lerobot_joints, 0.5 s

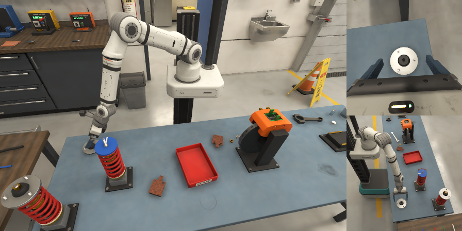R joints 52 58 101 -120 20 -32, 403 -540 819, 7 -58 -82, -99 -12 0, 110. Torso joints 583. Base. Camera 1017 -105 1528, -74 1 -67, 1 100 1
{"j1.pos": 51.5, "j2.pos": 57.8, "j3.pos": 101.4, "j4.pos": -119.7, "j5.pos": 20.4, "j6.pos": -31.9, "grip.pos": 100, "t1.pos": 582.9, "forward.pos": 0.0, "left.pos": 0.0, "turn_left.pos": 0.0}

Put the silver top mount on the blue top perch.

{"j1.pos": 51.8, "j2.pos": 59.3, "j3.pos": 100.4, "j4.pos": -121.5, "j5.pos": 20.7, "j6.pos": -30.3, "grip.pos": 100, "t1.pos": 582.8, "forward.pos": 0.2, "left.pos": 0.0, "turn_left.pos": 0.0}
